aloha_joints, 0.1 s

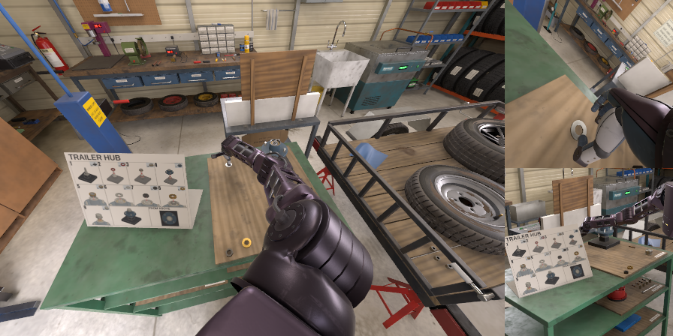R joints 36 47 -27 48 36 -47 30, 545 -520 903, 0 0 -100, 80 -60 0, 28, tips 13 11 91, 13 68 91, 5 36 63, -9 34 56, -18 33 50. Torso joints 794. Base. Head -57 47. Camera 95 -70 1515, 37 -57 -73, -84 -55 0
[0.636, 0.827, -0.478, 0.843, 0.629, -0.812, 0.529, 0.35, 0.013, 0.011, 0.091, 0.013, 0.068, 0.091, 0.005, 0.036, 0.063, -0.009, 0.034, 0.056, -0.018, 0.033, 0.050, 0.794, 0.000, 0.000, 0.000, -0.992, 0.817]

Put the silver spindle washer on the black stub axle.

[0.631, 0.830, -0.476, 0.851, 0.629, -0.814, 0.534, 0.36, 0.013, 0.011, 0.090, 0.013, 0.068, 0.091, 0.005, 0.037, 0.062, -0.009, 0.034, 0.055, -0.018, 0.033, 0.051, 0.794, 0.000, 0.000, 0.000, -0.992, 0.817]
